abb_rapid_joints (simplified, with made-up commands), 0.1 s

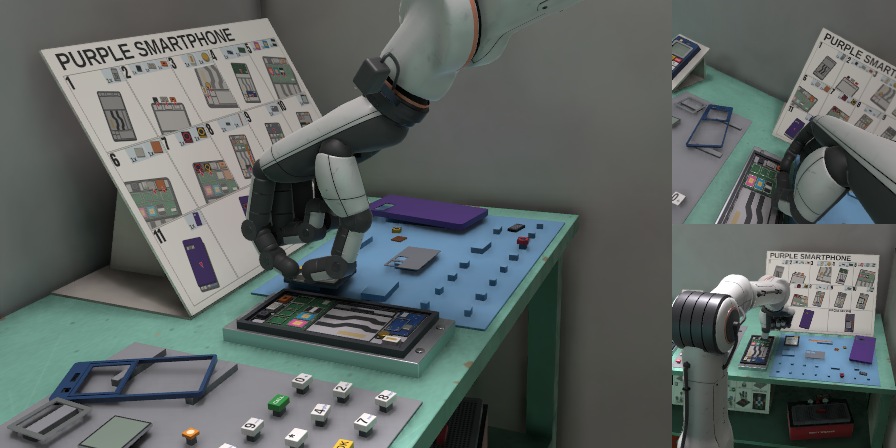R joints 5 8 104 8 36 -18, 682 17 803, 3 18 -98, 100 -8 1, 0, tips 24 52 155, 26 79 158, 9 63 95, -14 59 85, -31 58 77. Torso joints 238. Base. Camera 281 654 1098, 47 -83 -30, -88 -47 -5
MoveAbsJ [4.9,7.8,104.4,8.0,35.6,-18.1], v10, fine, tool0;
g_MoveTo 0.0;
Set_thumb [24.4,52.3,155.2];
Set_index [26.3,78.6,157.7];
Set_middle [9.4,62.7,95.3];
Set_ring [-13.9,58.8,85.1];
Set_little [-30.6,57.6,77.3];
Set_torso [238.4];
Set_base [0.0,0.0,0.0];

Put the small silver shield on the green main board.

MoveAbsJ [3.7,8.3,105.3,8.6,33.6,-16.7], v150, fine, tool0;
Set_thumb [25.2,56.2,153.8];
Set_index [26.9,74.9,156.1];
Set_middle [9.4,62.7,95.2];
Set_ring [-14.1,59.1,84.8];
Set_little [-30.1,57.6,77.2];
Set_base [0.0,0.1,0.0];
